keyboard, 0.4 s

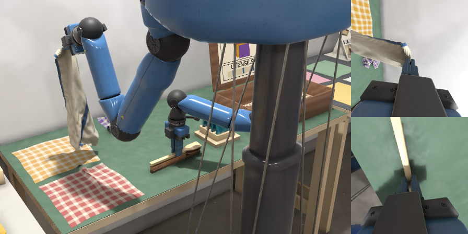R -3 834 1467, -1 100 1, -63 -1 78, 13. L -384 408 1475, -53 43 73, -25 -90 35, 2. Base. Camera 1678, 0 42 91, 100 1 0

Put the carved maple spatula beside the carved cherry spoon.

R> f4 x4
